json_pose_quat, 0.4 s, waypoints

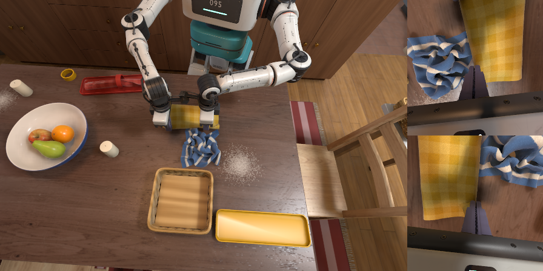R 588 -44 30, 0 0 -100, 96 29 0, 2. L 533 107 40, 0 0 -100, -96 -29 0, 2. Base. Camera 897 215 754, -41 -13 -90, -34 94 2
{"right": {"position": [0.588, -0.044, 0.030], "rotation": [0.000, 0.596, 0.803, 0.001], "gripper": 0.002}, "left": {"position": [0.533, 0.107, 0.040], "rotation": [0.001, -0.802, 0.598, 0.000], "gripper": 0.002}, "base": [0.000, 0.000, 0.000]}

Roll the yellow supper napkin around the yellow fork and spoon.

{"right": {"position": [0.593, -0.043, 0.029], "gripper": 0.012}, "left": {"position": [0.537, 0.108, 0.042], "gripper": 0.014}}
